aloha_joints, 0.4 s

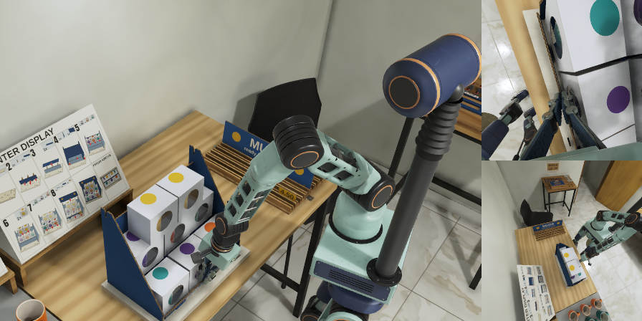R joints -60 44 -25 129 77 6 68, 381 196 32, 23 -5 -97, 94 -22 24, 3. Torso joints 443. Base. Camera -36 1201 1388, 25 -72 -64, -91 -40 9
[-1.040, 0.766, -0.441, 2.260, 1.352, 0.104, 1.192, 0.02, 0.443, 0.000, 0.000, 0.000]

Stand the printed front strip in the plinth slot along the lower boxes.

[-1.041, 0.766, -0.441, 2.260, 1.353, 0.103, 1.191, 0.13, 0.443, 0.000, 0.000, 0.000]
